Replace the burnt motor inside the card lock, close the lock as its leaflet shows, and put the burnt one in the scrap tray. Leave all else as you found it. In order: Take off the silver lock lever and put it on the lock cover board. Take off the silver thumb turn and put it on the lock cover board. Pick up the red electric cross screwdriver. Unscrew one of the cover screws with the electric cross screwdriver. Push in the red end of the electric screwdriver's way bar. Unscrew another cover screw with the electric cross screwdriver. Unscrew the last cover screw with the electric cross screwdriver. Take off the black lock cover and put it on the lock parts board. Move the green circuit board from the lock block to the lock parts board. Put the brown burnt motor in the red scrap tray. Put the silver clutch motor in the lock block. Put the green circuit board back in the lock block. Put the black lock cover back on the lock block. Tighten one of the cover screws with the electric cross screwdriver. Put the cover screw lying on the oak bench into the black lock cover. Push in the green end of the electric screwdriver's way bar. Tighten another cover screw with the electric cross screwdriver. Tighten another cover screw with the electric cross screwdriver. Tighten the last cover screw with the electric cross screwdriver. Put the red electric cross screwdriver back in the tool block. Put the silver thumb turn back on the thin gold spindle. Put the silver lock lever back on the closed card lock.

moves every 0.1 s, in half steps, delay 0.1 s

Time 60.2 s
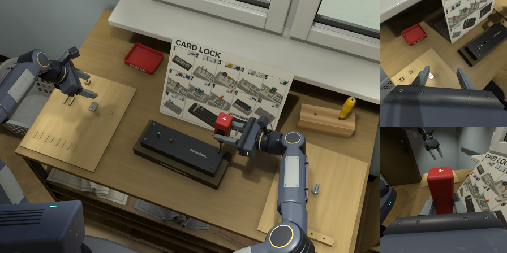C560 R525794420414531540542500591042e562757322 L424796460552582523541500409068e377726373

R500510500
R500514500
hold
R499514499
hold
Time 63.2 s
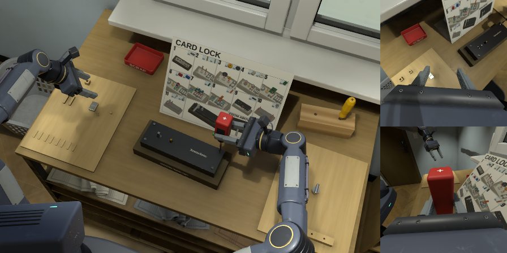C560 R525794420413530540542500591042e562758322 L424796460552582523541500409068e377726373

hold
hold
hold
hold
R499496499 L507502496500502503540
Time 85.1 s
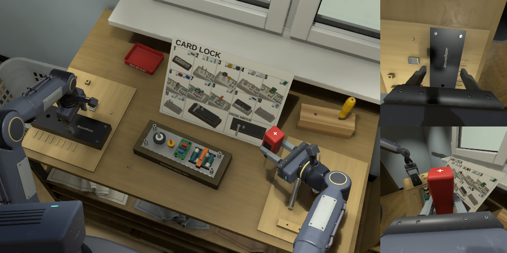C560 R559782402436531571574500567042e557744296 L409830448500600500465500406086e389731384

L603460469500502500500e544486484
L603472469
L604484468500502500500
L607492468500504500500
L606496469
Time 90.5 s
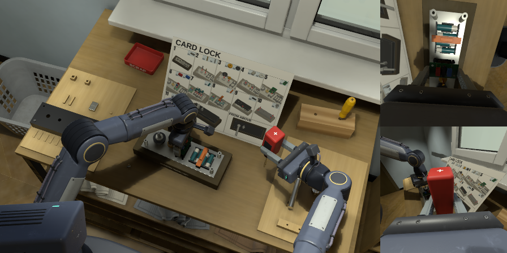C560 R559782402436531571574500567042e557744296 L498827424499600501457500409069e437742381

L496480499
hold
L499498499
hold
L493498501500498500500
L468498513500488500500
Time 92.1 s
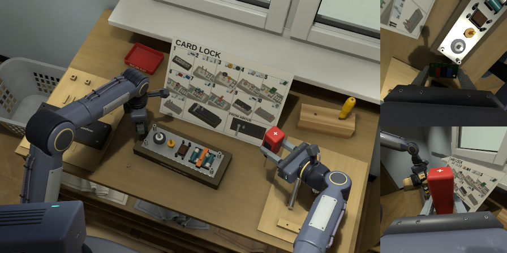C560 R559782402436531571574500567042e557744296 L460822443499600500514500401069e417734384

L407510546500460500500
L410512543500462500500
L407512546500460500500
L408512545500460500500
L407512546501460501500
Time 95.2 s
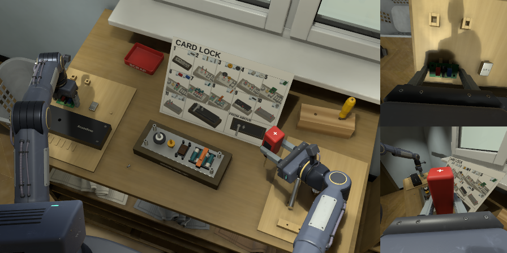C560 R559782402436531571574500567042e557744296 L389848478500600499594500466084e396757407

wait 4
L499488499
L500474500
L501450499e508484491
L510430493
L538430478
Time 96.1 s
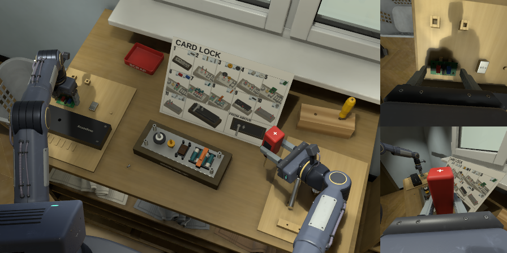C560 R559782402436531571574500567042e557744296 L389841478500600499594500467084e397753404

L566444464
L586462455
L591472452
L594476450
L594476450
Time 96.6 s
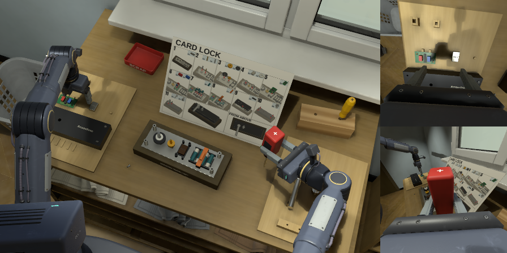C560 R559782402436531571574500567042e557744296 L406830470499600500594500466084e403743397

L596476448
L596478448
L594480450
L597482450499502499460
L594486450499502499460e545490471
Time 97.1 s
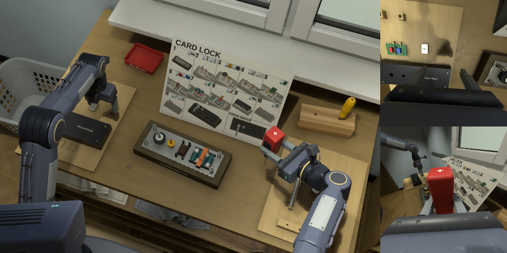C560 R559782402436531571574500567042e557744296 L431824457499600500594501467084e413735387

L599492448500504500460
L596496448500504500500
L597498450500504500500
L596498448500504500463
L599498448501504499500
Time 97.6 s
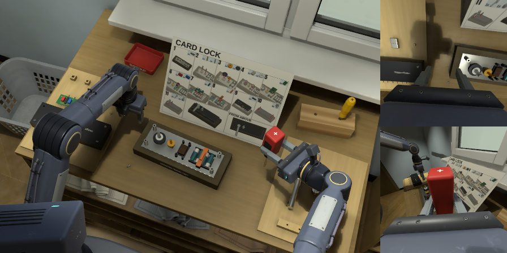C560 R559782402436531571574500567042e557744296 L456823445499600500593501464054e424734381

L594498450500504497500
L594498450500504497500
L594500450500504500500
L594498450500504500500
L584500454500504500500
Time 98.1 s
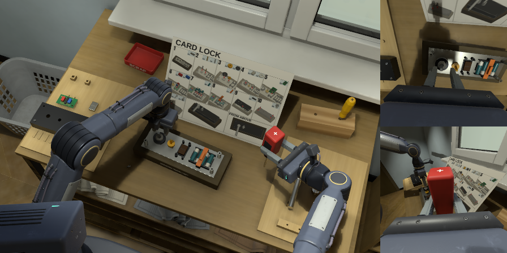C560 R559782402436531571574500567042e557744296 L482823433500600500592500461032e436736375

L572498461500504497500
L548498474
L525498486500502500500
L510500493
hold
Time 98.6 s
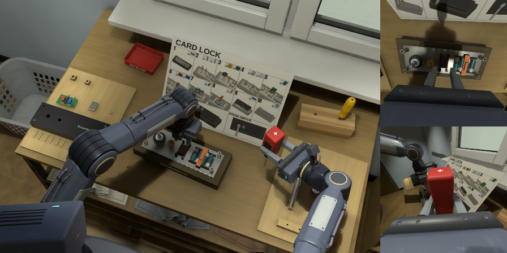C560 R559782402436531571574500567042e557744296 L498823424500600500591500458032e444740372

hold
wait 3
L494496500
hold
hold
hold
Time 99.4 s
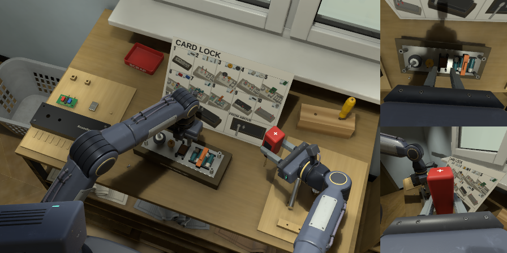C560 R559782402436531571574500567042e557744296 L498822424499600500591500458032e444740372

L497522497
L497546497500500497500
L494556497
L494544497
L497534497
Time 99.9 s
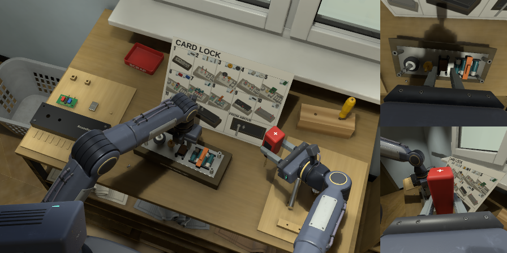C560 R559782402436531571574500567042e557744296 L498830424500600500591500458032e445742374

L500526497
L499522499
L496520499e511510500
hold
L499502499
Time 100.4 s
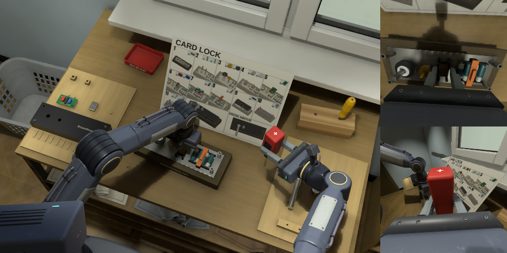C560 R559782402436531571574500567042e557744296 L498838424500600500591500458032e447744374

hold
L499498499500502500468
hold
hold
hold
hold
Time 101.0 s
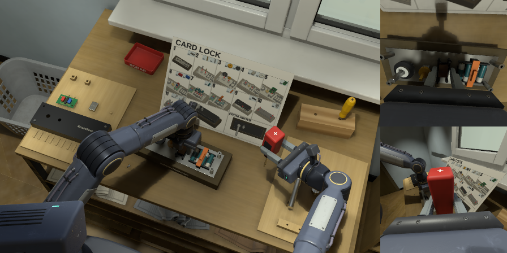C560 R559782402436531571574500567042e557744296 L498838424500600500590500457024e448744374

hold
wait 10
L500492497
L500486497
L500472497
L499460499
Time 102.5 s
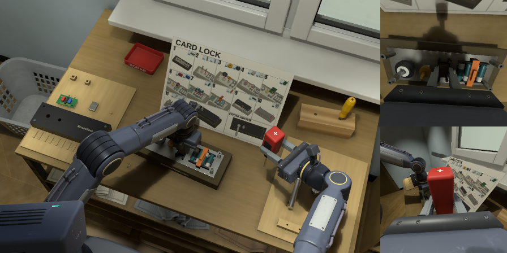C560 R559782402436531571574500567042e557744296 L498837424500600500590500457023e448744374

L497442500
L497430500
L497436500
L496454499
L497476500
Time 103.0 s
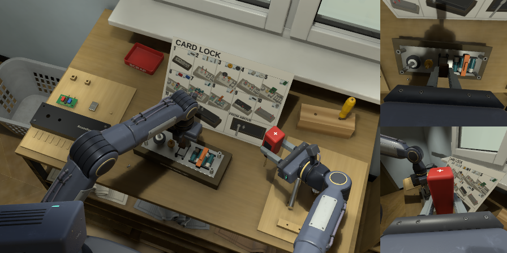C560 R559782402436531571574500567042e557744296 L498822424501600500590500457023e444739372

hold
L499498499
hold
L496498499
L492498509504498499500
L483500523508498497500
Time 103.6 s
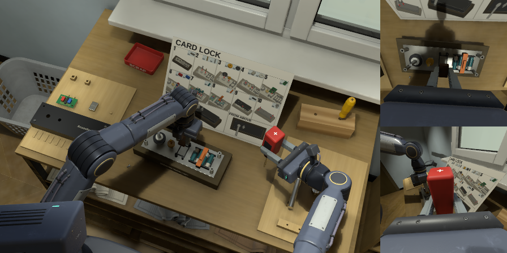C560 R559782402436531571574500567042e557744296 L498820424500600500590500457023e444739372

L469502546515498493500
L457504570521498490500
L446504590527498487500
L440506598530498487500
L437504601532496487500
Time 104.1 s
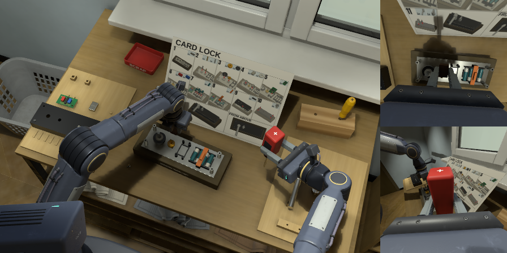C560 R559782402436531571574500567042e557744296 L490822438507599514591500459023e438736373

L436504602534496486500
L437502601534498486500
L437502601534496486500
L437502601532496487500
L436502602532496487500
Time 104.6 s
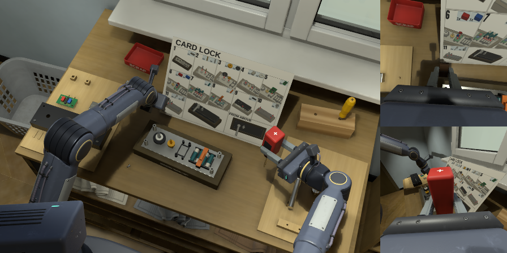C560 R559782402436531571574500567042e557744296 L474823464517589542592500461023e429735379

L436500605534498486500
L442500602532498484500
L447502605531496486500
L457504606528496488500
L476508611523498491500
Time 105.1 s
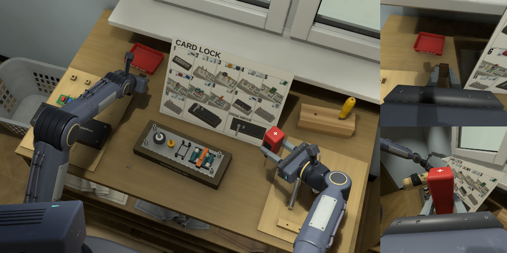C560 R559782402436531571574500567042e557744296 L459824491525572565593500464023e419740390

L491510612515500493500
L511512600508500494500
L522510583
L523508556
L516504530
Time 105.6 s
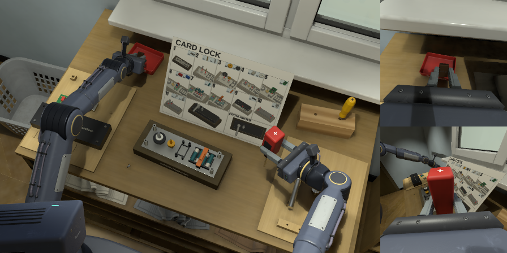C560 R559782402436531571574500567042e557744296 L458827517527562573594500465023e417760405

L506500511
hold
hold
hold
L507522510
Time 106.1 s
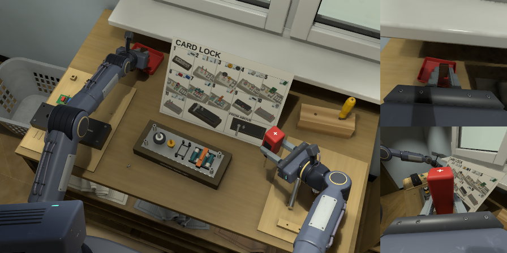C560 R559782402436531571574500567042e557744296 L460827521528562573594499465023e418765408

L513546521
L516566524
L510562521501500501500
L506554511
L501542507
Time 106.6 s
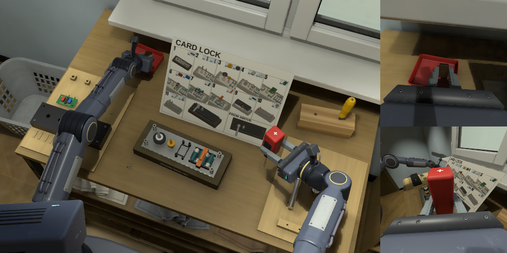C560 R559782402436531571574500567042e557744296 L463840526527562573594500465023e421779412

L499526501
L499516499
L499508499
hold
L497504497
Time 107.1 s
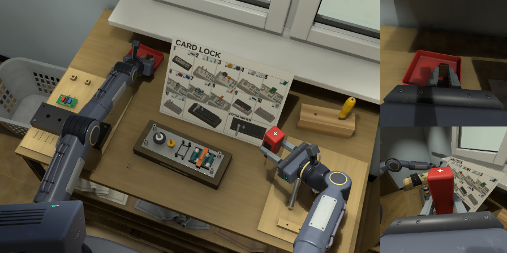C560 R559782402436531571574500567042e557744296 L463845527527562574594500465023e422786413

hold
hold
L497502497500502500515
L497500497500502500513
L497500497497500500500
hold
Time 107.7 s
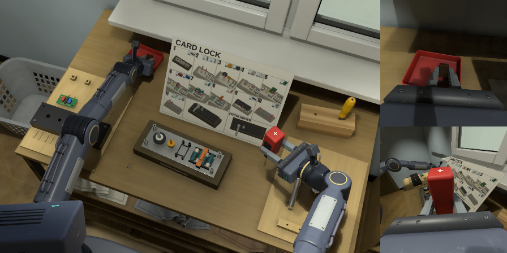C560 R559782402436531571574500567042e557744296 L463845527528561574593500464023e422786413

L497496497
hold
hold
hold
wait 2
L497488494
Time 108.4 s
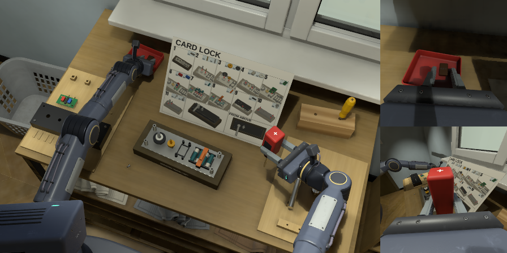C560 R559782402436531571574500567042e557744296 L463846527528563573594500465036e422786413

L494476489
L491450480
L486432469
L470426454492500503500
L451442438480500509500
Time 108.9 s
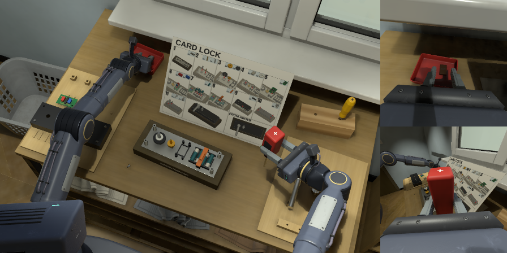C560 R559782402436531571574500567042e557744296 L461835522528562573594500465036e420774411

L436468431472500512500
L433494428465500513500
L429512430462498513500
L429512430463498514500
L427512429463500514500
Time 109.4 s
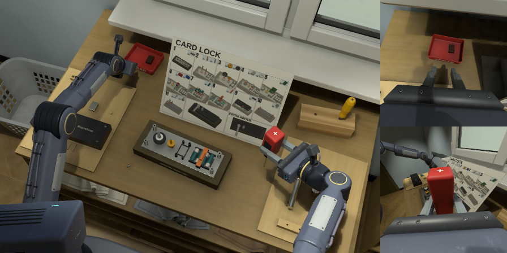C560 R559782402436531571574500567042e557744296 L446831505520582554594500465036e412755404

L427510429462500513500
L427512429461500515500e486488494
L426510427461500515500
L431510427463500514500
L429508430463498514500
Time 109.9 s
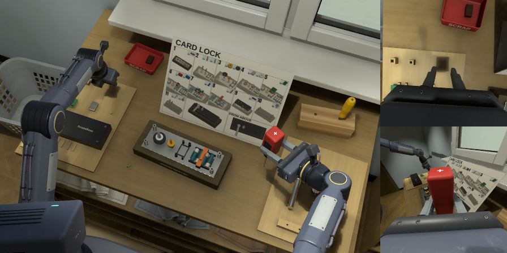C560 R559782402436531571574500567042e557744296 L428833487509596525594500465036e407749401

L436506437468500513500
L444504445470500510500
L461504462479500507500
L476502476487498504500
L489500489494500503500
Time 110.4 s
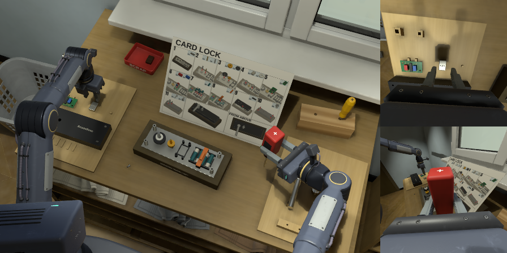C560 R559782402436531571574500567042e557744296 L415834474501600502594500466036e403747400

hold
hold
hold
L497522497
L497544497
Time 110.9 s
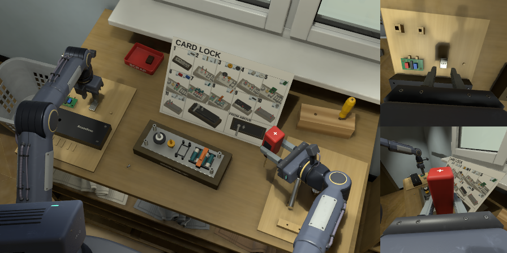C560 R559782402436531571574500567042e557744296 L415835473500600500594500466036e403748400

L497552494500498500500
L497542497
L497534497
L497530497
L499516499
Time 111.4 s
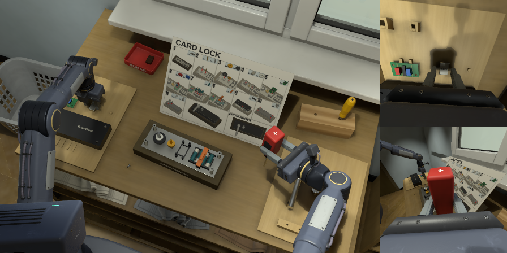C560 R559782402436531571574500567042e557744296 L414846472500600500594500467036e404751403

L499504499
hold
L499498499501500499464
hold
hold
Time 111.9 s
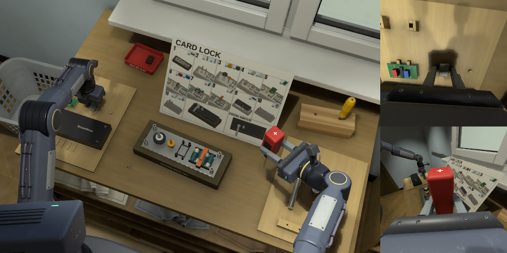C560 R559782402436531571574500567042e557744296 L414848472500600500594500467036e404752404

hold
hold
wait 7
L499486499
L499472499
L499452499
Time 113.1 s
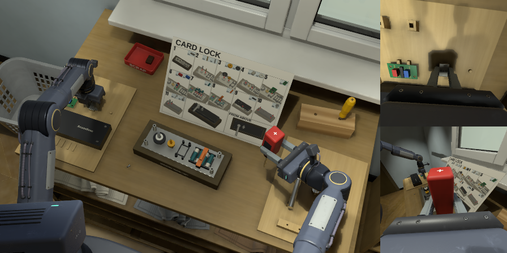C560 R559782402436531571574500567042e557744296 L414847472500600500594500467023e403752403

L499444499
L499448499
L499468499
L499482499
hold
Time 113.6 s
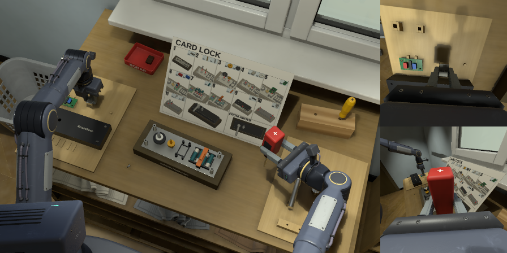C560 R559782402436531571574500567042e557744296 L414836472500600500594500467023e403747400

hold
hold
L507494493
L518488487
L538476476
L556466463
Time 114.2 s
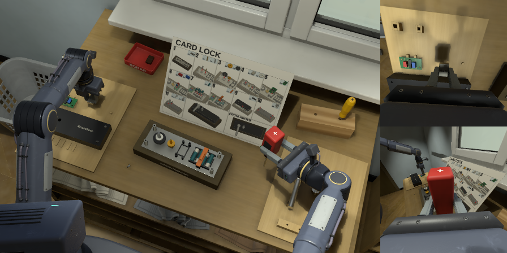C560 R559782402436531571574500567042e557744296 L416834471500600500594500467023e403746399

L575456453
L582454448
L586458444
L587464443497502500500
L590470443
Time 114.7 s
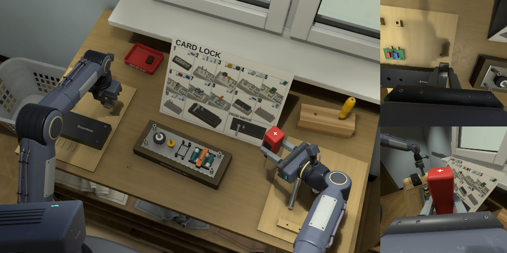C560 R559782402436531571574500567042e557744296 L435824460500600501594500467023e410738391

L591476444500504500500
L593484443
L594488441500504500500
L593496440499504499500
L596496440499506499500
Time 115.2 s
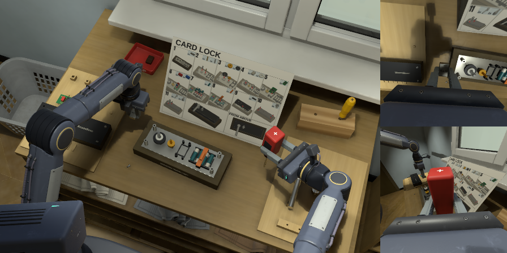C560 R559782402436531571574500567042e557744296 L459819446500600500593501464023e419734383

L596498440499506499500
L593498443501506499500
L594500441501506499500e556512474
L591500441
L580516447500504500500
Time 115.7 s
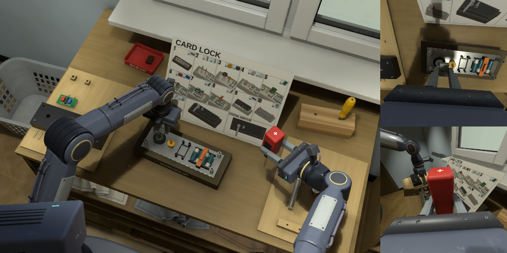C560 R559782402436531571574500567042e557744296 L484819432500600500591500459023e431735378

L563534458
L537550477
L513554490500502497500
L499544499
L496528499
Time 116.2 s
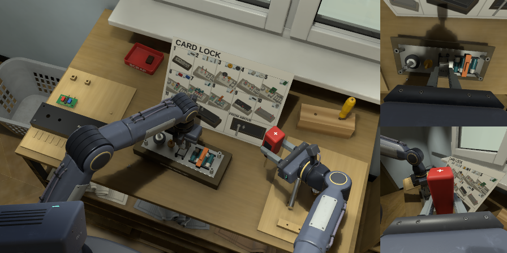C560 R560782402436531571574500567042e557744296 L498828423500600500591500457023e442740376

L497510500500500500500
hold
hold
L497498497
hold
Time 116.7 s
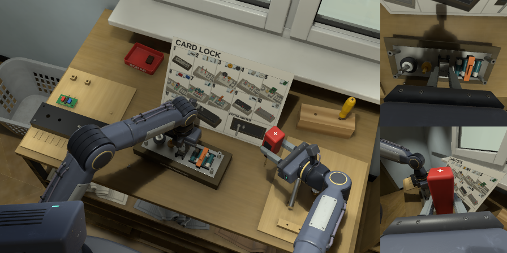C560 R559782402436531571574500567042e557744296 L498832423500600500590500457023e442742377

hold
L497504500493498496500
L496512501487498493500
L494516500484498490500
L497514497487500490500
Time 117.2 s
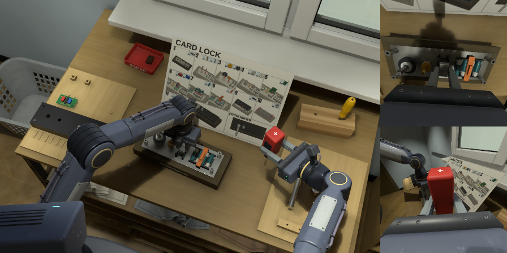C560 R559782402436531571574500567042e557744296 L498833423503600496591496458023e441743379

L497510497
L499510499
L497506500
L497502503
L496498504500500500500
